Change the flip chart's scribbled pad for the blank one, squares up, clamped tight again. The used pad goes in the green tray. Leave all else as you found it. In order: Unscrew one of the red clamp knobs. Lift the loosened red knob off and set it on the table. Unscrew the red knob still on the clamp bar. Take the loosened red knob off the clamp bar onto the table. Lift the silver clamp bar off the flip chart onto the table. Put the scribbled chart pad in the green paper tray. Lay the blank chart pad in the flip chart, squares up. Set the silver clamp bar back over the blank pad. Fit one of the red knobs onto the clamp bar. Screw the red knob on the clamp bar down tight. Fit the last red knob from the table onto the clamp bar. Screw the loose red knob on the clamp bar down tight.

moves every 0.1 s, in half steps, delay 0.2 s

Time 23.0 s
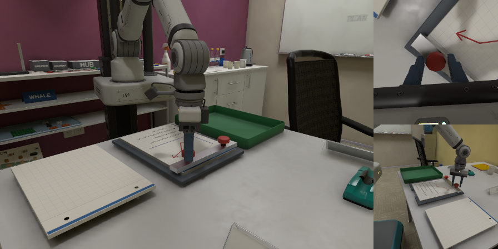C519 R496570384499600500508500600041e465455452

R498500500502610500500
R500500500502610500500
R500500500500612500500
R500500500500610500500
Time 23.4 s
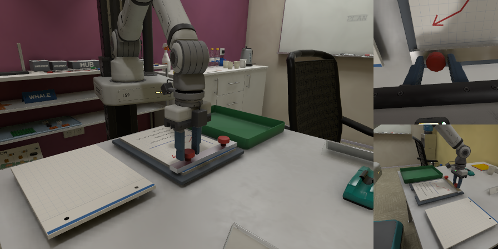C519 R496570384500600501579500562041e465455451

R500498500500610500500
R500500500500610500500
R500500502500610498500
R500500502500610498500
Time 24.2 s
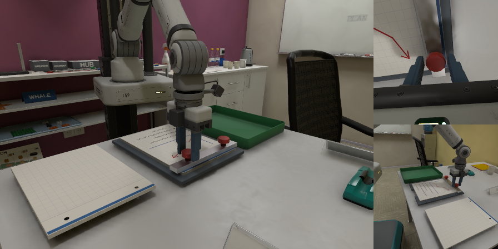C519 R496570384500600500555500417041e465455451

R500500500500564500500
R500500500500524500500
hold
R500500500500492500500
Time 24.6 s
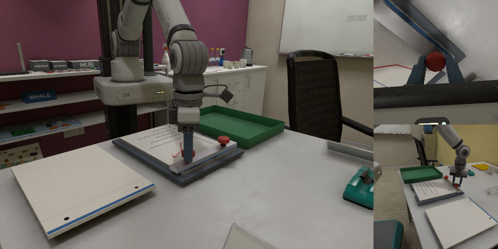C519 R496570384500600500499500400032e465455451

R500500500500450500500
R500498500500404500500
R500498500500384500500
R500498500500380500500
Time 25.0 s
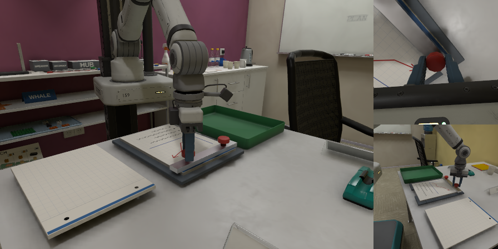C519 R496570384500600500524500403032e465455451

R500498500500380500500
R500498500500380500500
R500498500500380500500
R500498500500380500500
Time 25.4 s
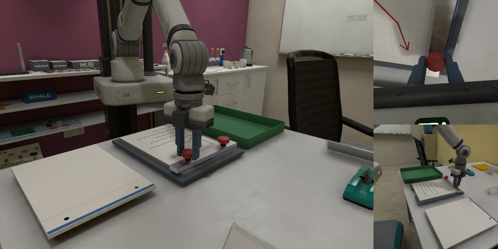C519 R496570384500600501591500458032e465456451

R500498500498380500500
R500496500498378500500
R500496500500378500500
R498496500500380500500
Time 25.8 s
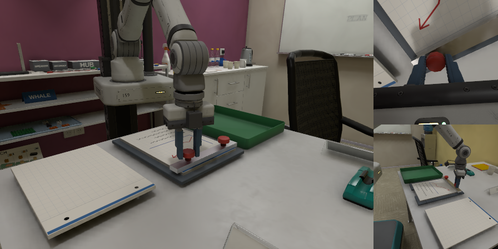C519 R496570384500600500590500544032e465456451

R498496500498380500500
R498496500498380500500
R498496500498380500500
R498496500498380500500
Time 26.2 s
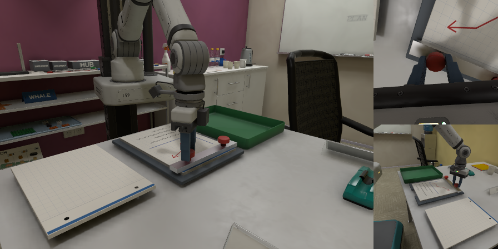C519 R496570384500600501521499598032e465456451

R498496500498380500500
R498496500498380500500
R498494500498378500500
R498494500498378500500
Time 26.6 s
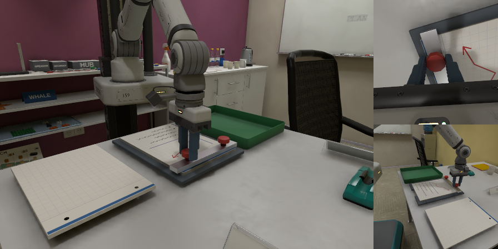C519 R496570384500600501437499577032e465456451

R498494500498380500500
R500494498498388500500
R500494498498430498500
R500494498498474498500
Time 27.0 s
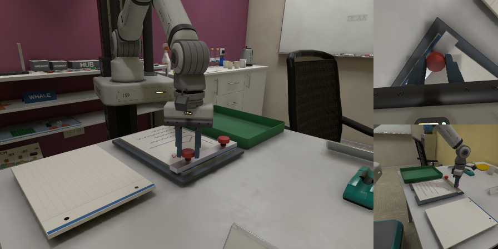C519 R496570384499600500400499499032e465455452

hold
hold
R500494498500502500510
R500494498500502500509
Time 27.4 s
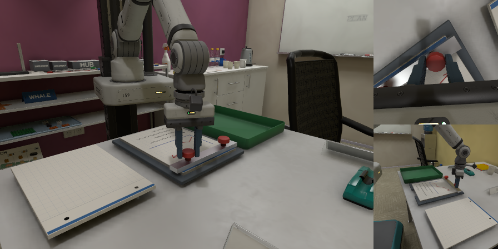C519 R496570384500600500403500477032e465455452

hold
hold
R500500502500508500500
R500502502500548500500
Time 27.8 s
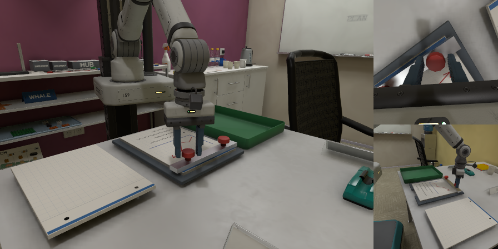C519 R496569383500600500403500478041e465455452

R500500502500590500500
R500500500500608500500
R500500500500612500500
R498500500500614500500
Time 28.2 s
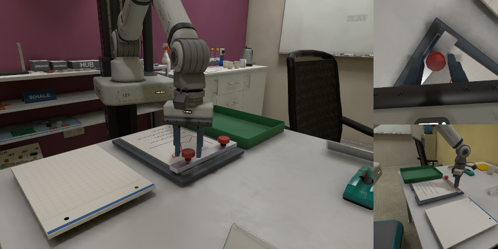C519 R496569384499600500402500522041e465455452

R498500502500612500500
R500500502500612500500
R500500500500614500500
R500500500500614500500
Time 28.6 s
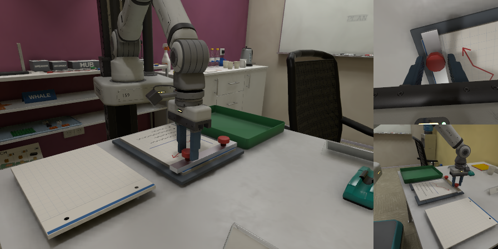C519 R496570384499600500451500587041e465455452

R500500500500612500500
R500500500500612500500
R500500500500612500500
R500500500500614498500
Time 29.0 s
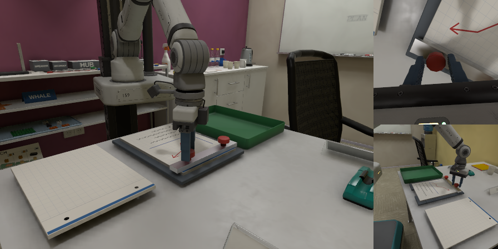C519 R496570384499600500533500594041e465455452

R500500502500614498500
R500500502500612500500
R500500500500612500500
R500500500500614500500
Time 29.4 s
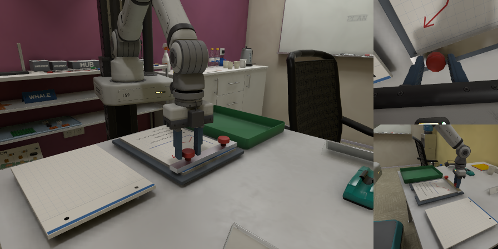C519 R496570384500600500593500537041e465455451

R500500500500614500500
R500500500500612498500
R500500500500612498500
R498498500500614500500
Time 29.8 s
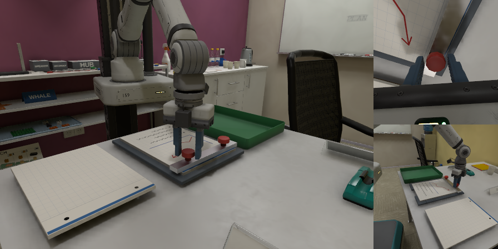C519 R496570384500600500590500456041e465455452

R500500500502614500500
R502500500500612500500
R500500500500604500481
R500498500500566500500
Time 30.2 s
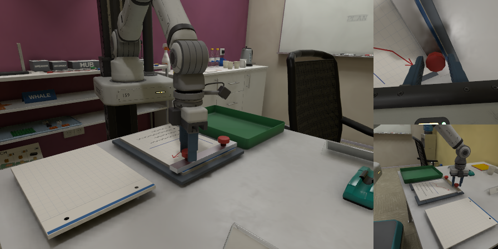C519 R496570384500600500526500403041e465455451

R498500500500524500500
hold
R500500500
hold
